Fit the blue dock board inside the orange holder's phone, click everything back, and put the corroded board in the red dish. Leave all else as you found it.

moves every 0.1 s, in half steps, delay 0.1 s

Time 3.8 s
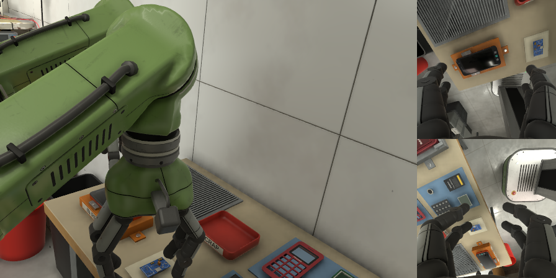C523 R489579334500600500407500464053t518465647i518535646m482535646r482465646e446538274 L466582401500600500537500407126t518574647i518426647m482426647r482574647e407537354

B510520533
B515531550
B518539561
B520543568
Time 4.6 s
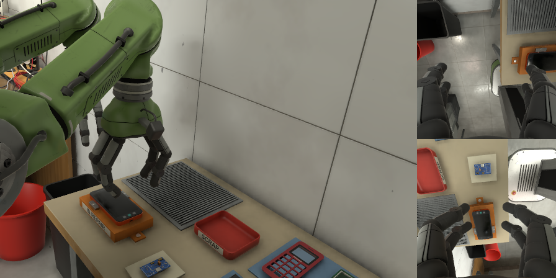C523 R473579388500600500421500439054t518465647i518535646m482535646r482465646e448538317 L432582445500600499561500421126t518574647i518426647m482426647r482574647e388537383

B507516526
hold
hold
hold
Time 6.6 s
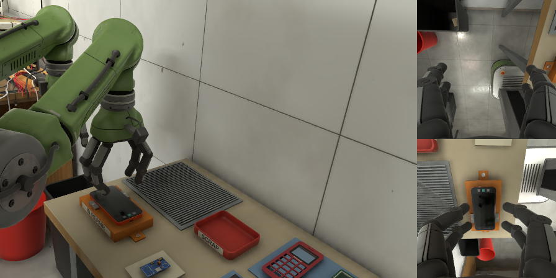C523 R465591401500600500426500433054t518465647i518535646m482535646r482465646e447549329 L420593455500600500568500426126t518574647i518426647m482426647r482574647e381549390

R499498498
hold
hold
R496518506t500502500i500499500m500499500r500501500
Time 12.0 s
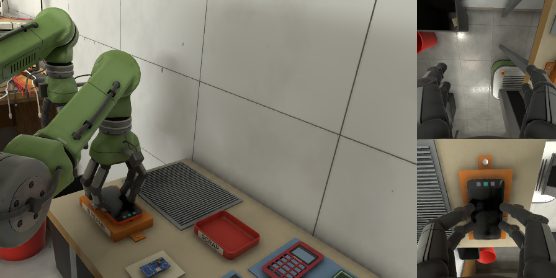C523 R463603406500600500426500433040t518473646i518530646m482530646r482470646e447557332 L420594454500600500568500426126t518574647i518426647m482426647r482574647e381549390

R499496498
R499492498
R499490498
R499486498
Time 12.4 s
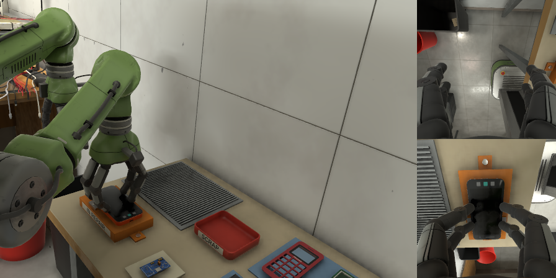C523 R463603406500600500426500433040t518473646i518530646m482530646r482470646e446557332 L420594455500600500568500426126t518574647i518426647m482426647r482574647e381549390

R501492497
R501492497
R499490498
R499488498
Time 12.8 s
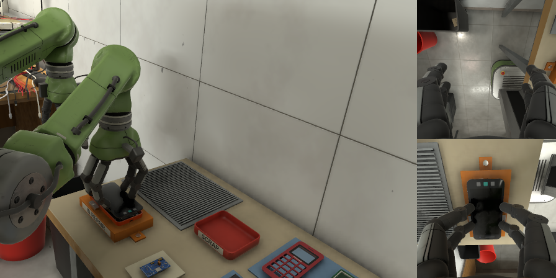C523 R463601406500600500426500433040t518473646i518530646m482530646r482470646e446556332 L420594455500600500568500426126t518574647i518426647m482426647r482574647e381549390

R499484498
R499484498
R499488498
hold
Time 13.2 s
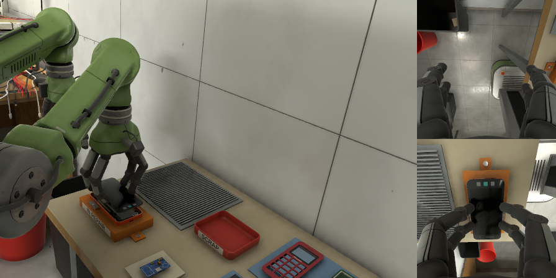C523 R463598406500600500426500433040t518473646i518530646m482530646r482470646e447554333 L420594455500600500568500426126t518574647i518426647m482426647r482574647e381549390

hold
hold
R514498516
R528498539
R546498564
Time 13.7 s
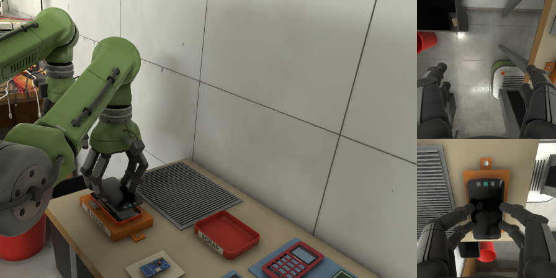C523 R464598407500600500426500433040t518473646i518530646m482530646r482470646e447554334 L420594454500600500568500426126t518574647i518426647m482426647r482574647e381549390

R558500581
R563502590
R566504591
R566508591
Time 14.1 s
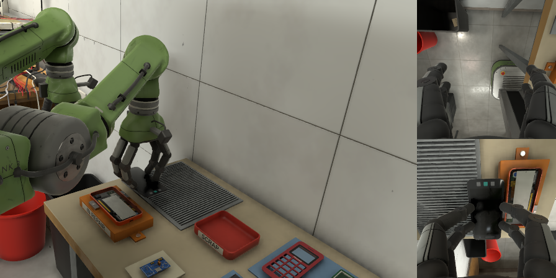C523 R475598423500600499426499433040t518473646i518530646m482530646r482470646e454550351 L420594455500600500568500426126t518574647i518426647m482426647r482574647e381549390

R563512590
R558514581
R552514571
R537522553
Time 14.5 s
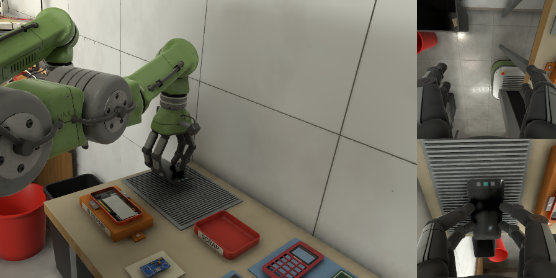C523 R488601442499600498426498433040t518473646i518530646m482530646r482470646e463540370 L420594455500600500568500426126t518574647i518426647m482426647r482574647e381549390

R521534529
R507536508
R502524499
hold
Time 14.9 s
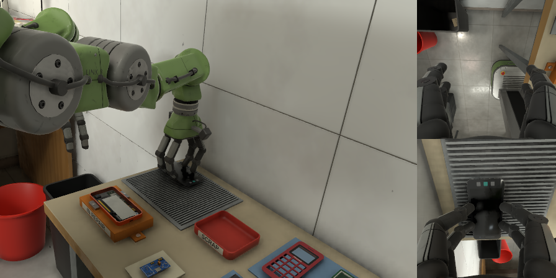C523 R493608449500600499426499433040t518473646i518530646m482530646r482470646e467532378 L420594455500600500567500426126t518574647i518426647m482426647r482574647e381549390

R499502498
Rt500521493i500466487m500466487r500534487
Rt500509497i500481494m500481494r500519494
Rt500496500i500499499m500499499r500501499
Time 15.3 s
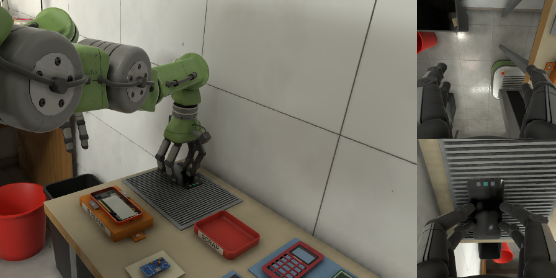C523 R493609449500600500426500433040t518473646i518530646m482530646r482470646e467533378 L420594455500600500568500426126t518574647i518426647m482426647r482574647e381549390

Rt500491501i500506500m500506500r500494500
Rt500490501i500508500m500508500r500493500
Rt500494501r500494501
Ri500503500m500503500
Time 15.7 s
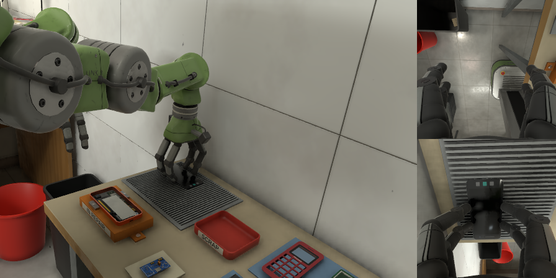C523 R493609449500600500426500433048t518467646i518531646m482532646r482468646e467533378 L420594455500600500568500426126t518574647i518426647m482426647r482574647e381549390

Rr500500501
Rr500501500
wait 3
R498474494
R494454489
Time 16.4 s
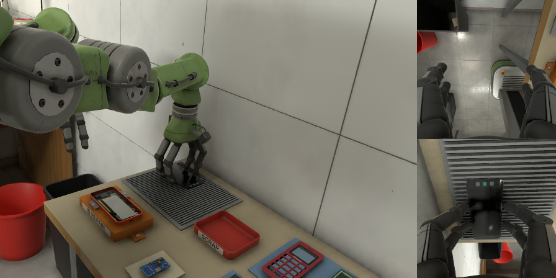C523 R493609449500600500426500433057t518464647i518536646m482536646r482464647e467533378 L420594455500600500568500426126t518574647i518426647m482426647r482574647e381549390

R481456469500502500500
R464470445e473560446
R449478422500504500500t500506500i500495501m500495501r500506500
R439484409t500512500i500489501m500489501r500511500
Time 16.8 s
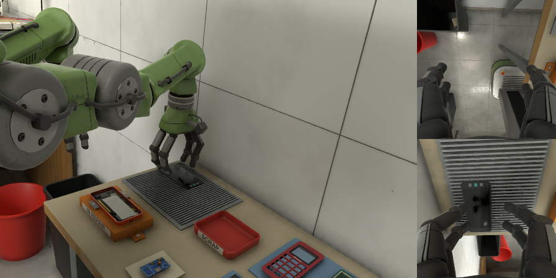C523 R490601444500600500425501433057t518464647i518536646m482536646r482464647e464540371 L420594455500600500568500426126t518574647i518426647m482426647r482574647e381549390

R431490401498504501500t500513500i500488500m500488500r500512500
R431492399496504501500t500508500i500488500m500488500r500511500
R431492401496504501500t500508498i500489497m500489497r500510497
R435492404496504501500t500503500i500498500m500498500r500502500
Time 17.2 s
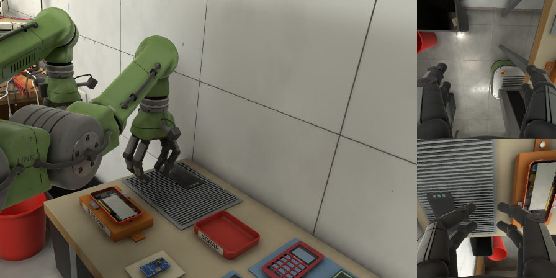C523 R478599427501600502424502435034t518476647i518526647m482526647r482475647e454553352 L420594454500600500568500426126t518574647i518426647m482426647r482574647e381549390

R443492416497504503500t500504499i500495499m500495499r500505499
R456494435t500510496i500485495m500485495r500515495
R470498457498502501500t500499501i500500501m500500501r500499501
R485500480t500496502r500495502
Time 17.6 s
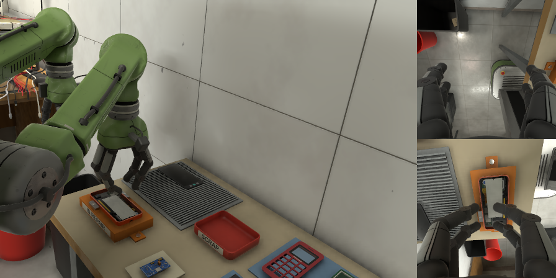C523 R465597408500600501422501438016t518483645i518516645m482516645r482484645e448557335 L420594454500600500568500426126t518574647i518426647m482426647r482574647e381549390

Rt500494502
Ri500504501m500504501
hold
hold
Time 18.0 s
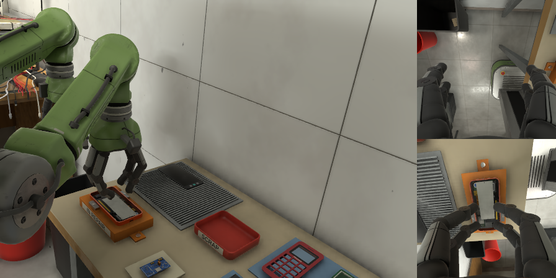C523 R463597406500600501422501438024t518480646i518520647m482520647r482480647e447557333 L420594455500600500568500426126t518574647i518426647m482426647r482574647e381549390

R499522496
R499542498
R501536497
R502516499500500500500
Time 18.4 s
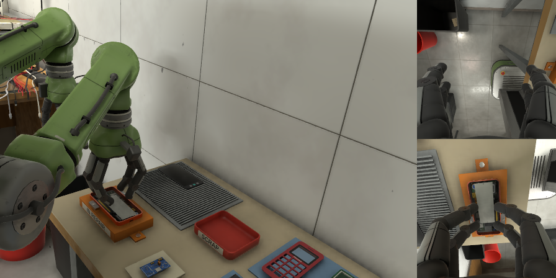C523 R463601405500600500422500438024t518480646i518520647m482520647r482480647e447559333 L420594454500600500568500426126t518574647i518426647m482426647r482574647e381549390

R499508498
R499506498
hold
hold
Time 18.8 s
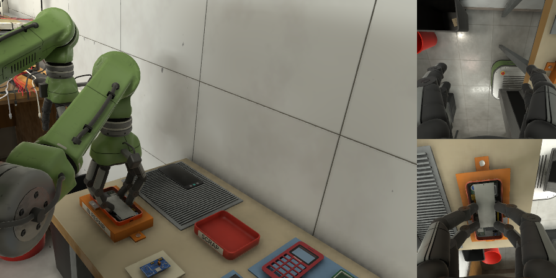C523 R463604406500600500422500438024t518480646i518520647m482520647r482480647e447561333 L420594455500600500568500426126t518574647i518426647m482426647r482574647e381549390

Rt500502500i500497500m500497500r500503500
Rt500504500i500495500m500495500r500505500
Rt500504500
Rt500503499i500495498m500494498r500505498
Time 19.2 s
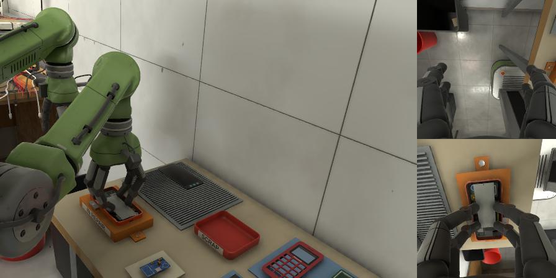C523 R463604406500600500422500438019t518482646i518518647m482520647r482483647e447561333 L420594454500600500568500426126t518574647i518426647m482426647r482574647e381549390

Rt500506498i500489496m500488496r500510496
Rt500509497i500486495m500484494r500514495
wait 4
R501498497
R501496497
R501492497
R499490498
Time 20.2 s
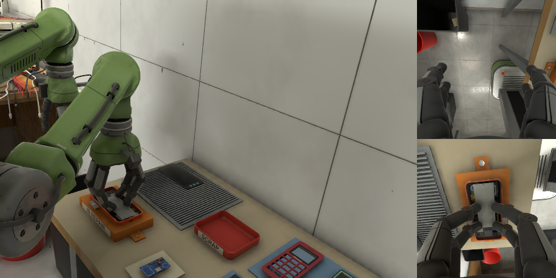C523 R463604405500600500422500438015t518484646i518515647m482518647r482484646e447561333 L420594455500600500568500426126t518574647i518426647m482426647r482574647e381549390

R501488497
R501484497
R499486498t500507497i500489495m500487495r500512495
R499492498t500506498i500490496m500488496r500511496
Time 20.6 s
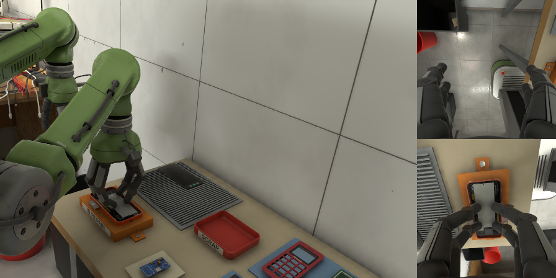C523 R463602405500600500422500438014t518484646i518515647m482517647r482484647e447560333 L420594455500600500568500426126t518574647i518426647m482426647r482574647e381549390

R500490500t500505498m500489496r500510496
R499488498i500491496
R499484498
R499482496
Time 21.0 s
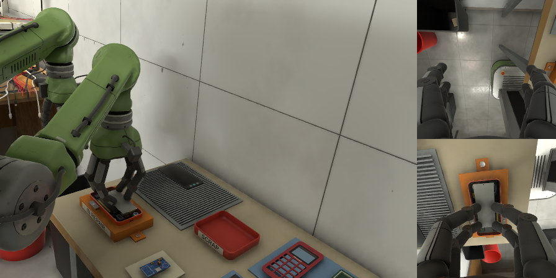C523 R463600406500600500422500438014t518484646i518515646m482517647r482484647e447559333 L420594455500600500568500426126t518574647i518426647m482426647r482574647e381549390

R499486498
Rt500507498i500489496m500488496r500512496
Rt500507497r500512495
hold
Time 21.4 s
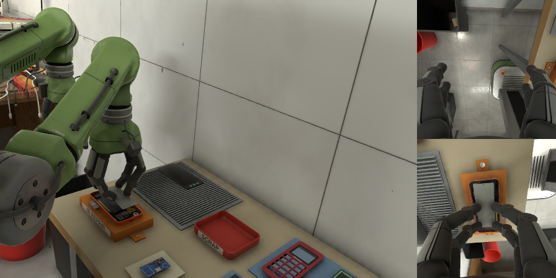C523 R463598405500600500422500438014t518484646i518515646m482517647r482484647e447557333 L420594454500600500568500426126t518574647i518426647m482426647r482574647e381549390

R501498502t500506497i500490496m500489496r500511496
R507498525500498500500
R513498555500494500500t500507497i500489495m500487495r500512495
R522500588500492500500t500508497i500487495m500486495r500513495
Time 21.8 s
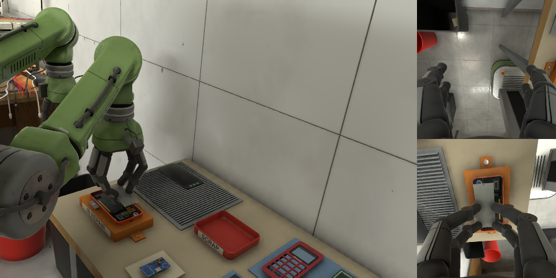C523 R464598409500600500422500437014t518484646i518515646m482517647r482484647e447557336 L420594454500600500568500426126t518574647i518426647m482426647r482574647e381549390

R528506609500490500500r500514495
R531516618
R528528611
R519540574
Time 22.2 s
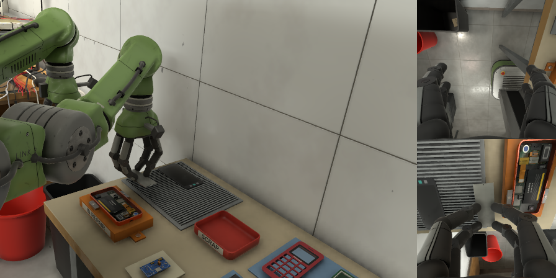C523 R470601432500600498426498433014t518484646i518515646m482517647r482484647e452552356 L420594455500600500568500426126t518574647i518426647m482426647r482574647e381549390

R508546535506500500500
R503536509
R500516500
R499504498502500499500
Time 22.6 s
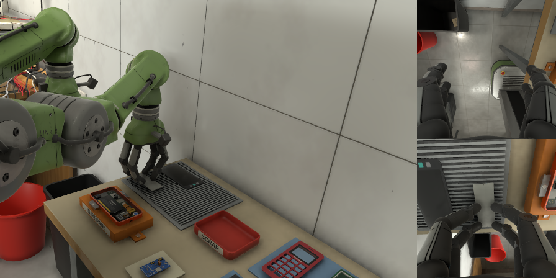C523 R472609440500600500426499433014t518484646i518515646m482517647r482484647e454550365 L420594455500600500568500426126t518574647i518426647m482426647r482574647e381549390

R499504498
hold
hold
hold
hold
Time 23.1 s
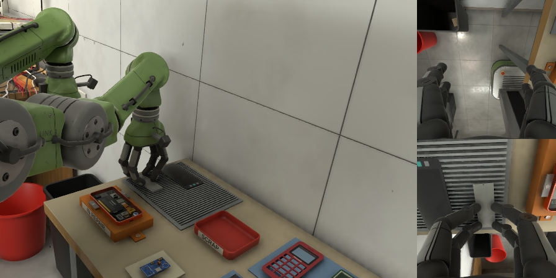C523 R472609440500600500426500433014t518484646i518515646m482517647r482484647e454551365 L420594455500600500568500426126t518574647i518426647m482426647r482574647e381549390

Rt500504498i500493497m500491496r500508496
Rt500496500i500503499m500501499r500498499
Rt500491500i500510500m500508500r500491500
Rt500490501i500512501m500510501r500490501
Rt500492501i500510501m500509501r500490501
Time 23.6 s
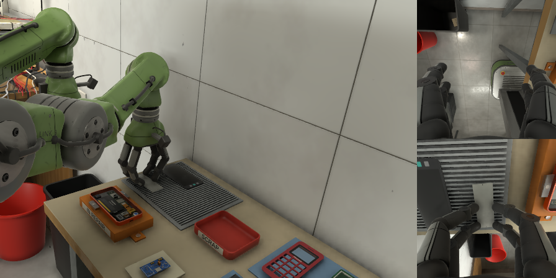C523 R472609440500600500426500433025t518478646i518520646m482520646r482479646e454551364 L420594455500600500568500426126t518574647i518426647m482426647r482574647e381549390

Rt500497500m500504500r500493500
Ri500501500r500495500
hold
hold
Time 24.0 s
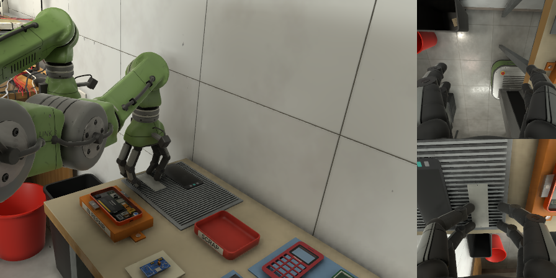C523 R472609440500600500426500433036t518474646i518526647m482526647r482471647e454551364 L420594455500600500568500426126t518574647i518426647m482426647r482574647e381549390

Rr500500499
Rt500502500i500496499m500496499r500504499
R499494498t500506499i500491498m500491498r500510498
R499490498t500509498i500486496m500486496r500514497
R501484496t500498501i500503501m500503501r500500501
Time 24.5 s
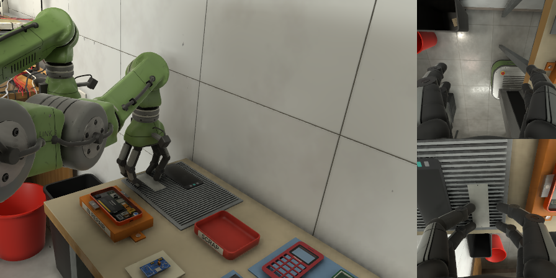C523 R472609440500600500426500433030t518476646i518523646m482523646r482474646e454551365 L420594455500600500568500426126t518574647i518426647m482426647r482574647e381549390

R501478496t500495501m500508502r500495502
R499472498
R499470498
R499474496i500502500
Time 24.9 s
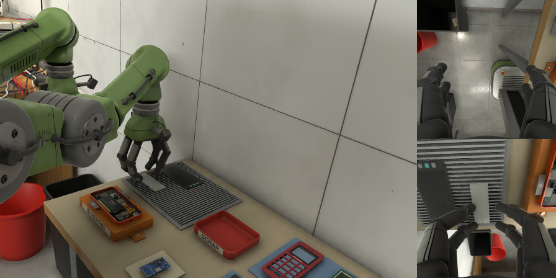C523 R472605440500600500426500433033t518475646i518524647m482525646r482475647e454550365 L420594455500600500568500426126t518574647i518426647m482426647r482574647e381549390

R499482498
hold
R501498497
hold
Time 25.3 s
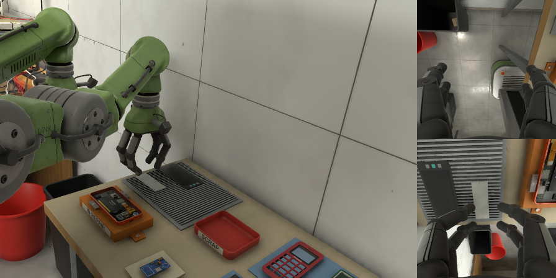C523 R472601440500600500426500433035t518474646i518526647m482526647r482474647e454548365 L420594455500600500568500426126t518574647i518426647m482426647r482574647e381549390

hold
hold
R494496470501500502500t500505500i500494500m500494500r500506500
R489492438501500504500t500511500i500489500m500489500r500511500
R485490403500500506500t500511500i500488500m500488500r500512500
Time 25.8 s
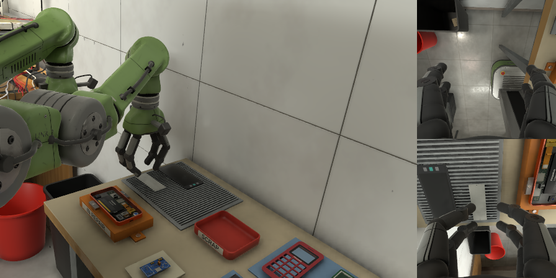C523 R471601436499600500426499433030t518477646i518523647m482523647r482477647e454549363 L420594455500600500568500426126t518574647i518426647m482426647r482574647e381549390

R481488379501500508500t500503500i500497499m500497499r500502499
R479488367499500509500t500504499i500493498m500493498r500508498
R478488372499500509500t500502500i500498500m500498500r500503500
R482490394496500508500t500504501i500497501m500497501r500504501
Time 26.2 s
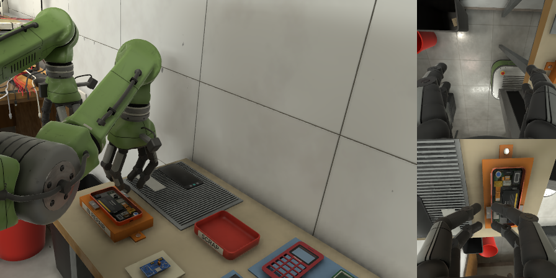C523 R467599412494600502426497433013t518485646i518514646m482514646r482486646e451557342 L420594454500600500568500426126t518574647i518426647m482426647r482574647e381549390

R487492422496500508500t500501501i500500501m500500501r500499501
R493496456t500503499i500495498m500495498r500505498
Rt500502500i500498500m500498500r500501500
Rt500504499i500496499m500496499r500505499
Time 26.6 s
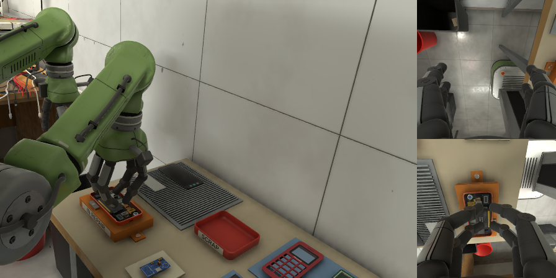C523 R465597398490599501426493433007t518489646i518511646m482511646r482489646e448558328 L420594454500600500568500426126t518574647i518426647m482426647r482574647e381549390

Rt500506497i500493497m500493497r500508497
Rt500499501i500500501m500500501r500499501
Rt500497501
Rm500503502
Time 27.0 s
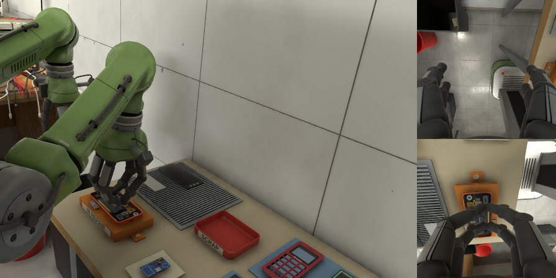C523 R465598398490599500426493433001t518491646i518508645m482509646r482492646e448558328 L420594455500600500568500426126t518574647i518426647m482426647r482574647e381549390

R499498498r500498500
Ri500501500
Re495482493
hold
Re499486496 Le500502500
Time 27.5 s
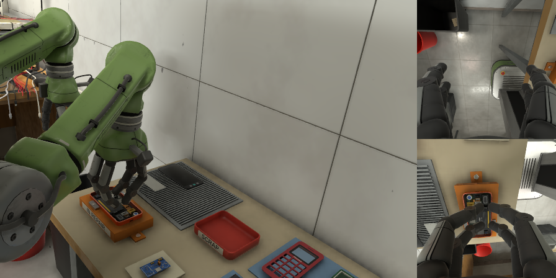C523 R465597398490599500426493433005t518489646i518511647m482511647r482489646e448557328 L420594455500600500568500426126t518574647i518426647m482426647r482574647e381549390

hold
hold
R499522498
R499538498
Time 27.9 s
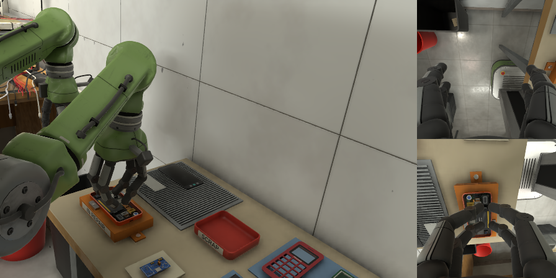C523 R465597398490599500426492433006t518489646i518511647m482511647r482489646e448555327 L420594454500600500568500426126t518574647i518426647m482426647r482574647e381550390

R499534498
R499516498502498499500
R499506498
R499506496
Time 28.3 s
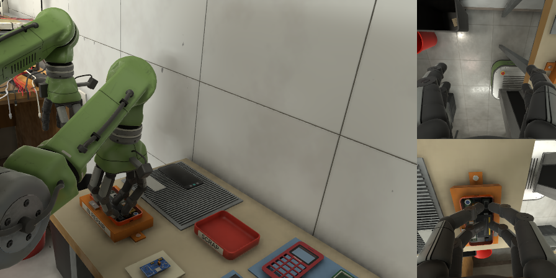C523 R465604398490599500426493433006t518489646i518511647m482511647r482489646e448559327 L420594455500600500568500426126t518574647i518426647m482426647r482574647e381550390

hold
hold
Rt500502501i500497500m500497500r500502500
Rt500504501i500495500m500495500r500504500
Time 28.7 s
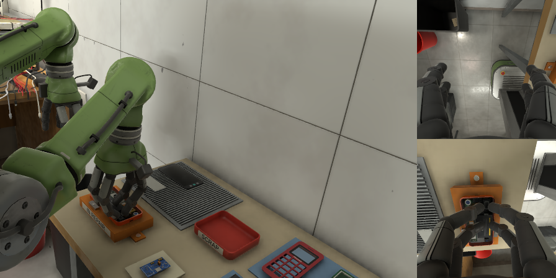C523 R465604398490600501427494432005t518489646i518511647m482511647r482489646e447559326 L420594454500600500568500426126t518574647i518426647m482426647r482574647e381550390

Rm500495500r500504500
Rt500505500i500499500m500495500r500504500
Rt500503498i500495498m500496498r500503498
Rt500513493i500481491m500481490r500518491
